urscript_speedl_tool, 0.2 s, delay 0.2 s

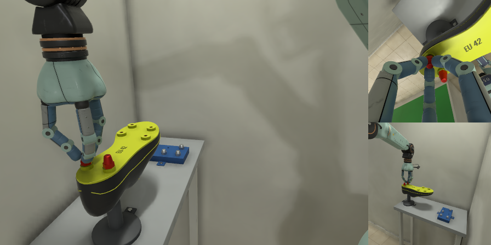R -170 178 359, 0 100 0, 99 0 14, 8, tips 0 -12 146, 11 6 147, -10 6 147. Base. Camera 368, -1 34 94, 100 3 0

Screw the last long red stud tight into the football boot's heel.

speedl(in_tool([0.000, 0.000, 0.000, 0.00, 0.01, -2.22]), a=5)
rq_move(223)
set_thumb([0.000, -0.006, 0.001])
set_index([0.000, 0.000, 0.000])
set_middle([0.000, 0.000, 0.000])
set_base([0.000, 0.000, 0.00])
